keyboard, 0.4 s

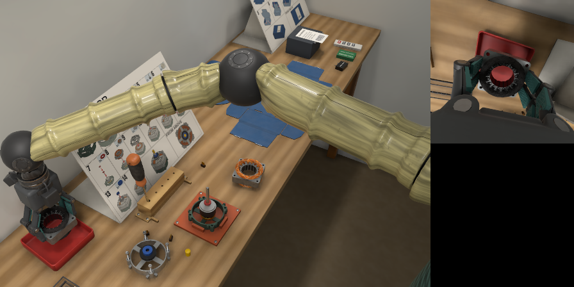R -392 838 635, 1 100 0, 57 0 82, 80. Camera 921, 0 68 74, 100 0 0

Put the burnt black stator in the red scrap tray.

> a2 f27 s3 x20
